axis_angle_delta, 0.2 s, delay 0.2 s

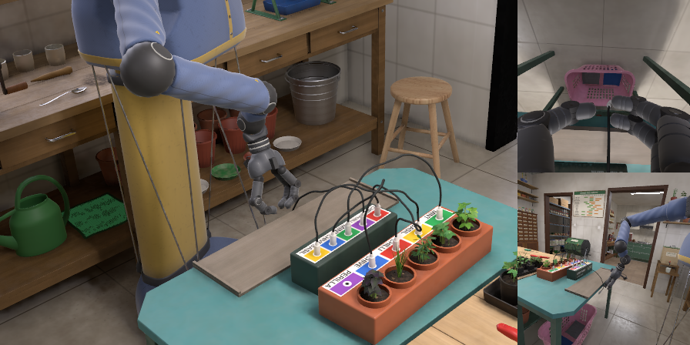R 536 -301 774, 36 -12 -93, 31 95 0, 21, tips 0 -23 159, 15 21 160, -15 21 160. Base. Camera 1501 -1843 1878, -49 73 -47, 85 52 -7

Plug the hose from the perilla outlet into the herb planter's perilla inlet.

position: -1.9 0.6 -4.0; rotation: 0.99 0.11 0.05 0.2; gripper: 3.0; thumb: 0.0 -0.4 0.0; index: 0.0 0.5 0.0; middle: 0.0 0.5 0.0
base: 0.0 0.0 0.0
